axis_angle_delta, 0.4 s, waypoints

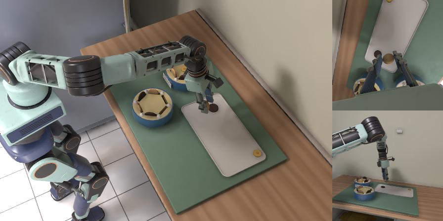R 518 -384 127, 20 -17 -96, -89 -44 -10, 40. Camera -89 -897 1180, 36 45 -82, 79 -62 1

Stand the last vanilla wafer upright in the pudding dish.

position: -7.1 5.5 1.6; rotation: 0.88 0.45 -0.17 26.2; gripper: 3.9
